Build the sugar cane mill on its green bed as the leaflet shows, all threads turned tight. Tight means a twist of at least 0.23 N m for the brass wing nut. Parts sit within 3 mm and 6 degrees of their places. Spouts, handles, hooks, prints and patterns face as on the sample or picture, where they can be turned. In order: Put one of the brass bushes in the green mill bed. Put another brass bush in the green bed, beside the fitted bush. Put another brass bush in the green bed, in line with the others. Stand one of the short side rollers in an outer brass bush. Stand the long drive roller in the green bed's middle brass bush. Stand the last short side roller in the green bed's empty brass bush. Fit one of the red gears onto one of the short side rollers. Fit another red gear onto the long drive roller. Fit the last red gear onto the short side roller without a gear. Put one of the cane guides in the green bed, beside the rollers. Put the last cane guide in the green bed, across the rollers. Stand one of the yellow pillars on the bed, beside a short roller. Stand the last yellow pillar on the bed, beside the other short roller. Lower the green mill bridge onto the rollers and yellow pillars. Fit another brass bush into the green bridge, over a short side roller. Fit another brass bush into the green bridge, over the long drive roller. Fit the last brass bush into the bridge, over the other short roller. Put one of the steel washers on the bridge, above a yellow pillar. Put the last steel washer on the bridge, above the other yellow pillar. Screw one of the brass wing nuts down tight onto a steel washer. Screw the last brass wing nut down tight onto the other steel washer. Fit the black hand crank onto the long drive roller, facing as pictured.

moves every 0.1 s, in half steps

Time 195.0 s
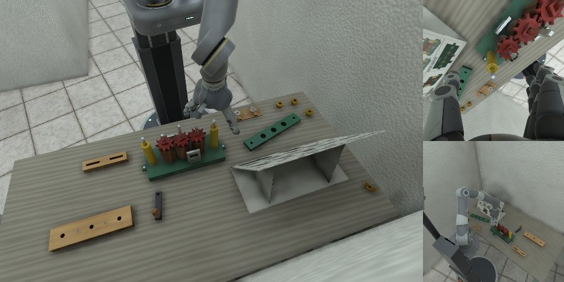C556 R503648371501599513415494552152t500412678i530592678m500586679r470592678e513517437

hold
R500498500t500501498i500495500m500496499r500495500
R507490503500494500500t500512499i500487500m500488500r500488500
R515480505500488500500i500488500m500488500r500489500
R535474511500478500500t500510499i500489500m500489500r500490500
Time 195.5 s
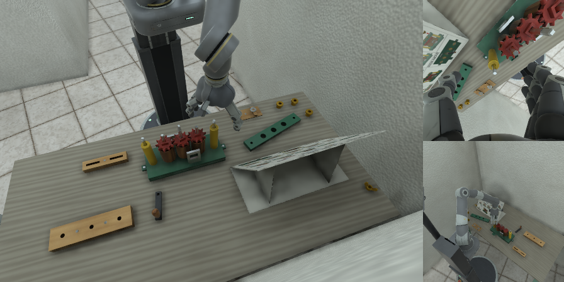C556 R505645371500599513412494547136t500418676i530578678m500577678r470579679e512515438

R555474520498466500500t500508500i500489500m500489500r500490500
R572480527498452500500t500507500i500489500m500489500r500490500e514490542
R581486529498444500500t500507500i500489500m500489500r500490500
R579492527498440500500t500507500i500489500m500488500r500490500
R572496525498440498500t500508500i500489500m500488500r500490500
